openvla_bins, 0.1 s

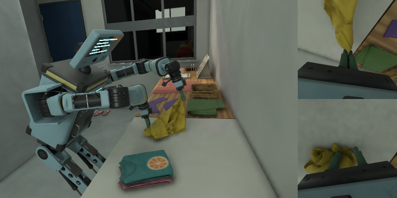R -1 167 1193, 25 93 27, 1 -28 96, 41. L 218 -4 1167, 37 90 22, 6 -26 96, 4. Base. Camera 556, -7 -95 -31

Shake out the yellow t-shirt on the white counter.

129 129 128 128 128 128 95 128 128 128 128 128 128 2 128 128 128
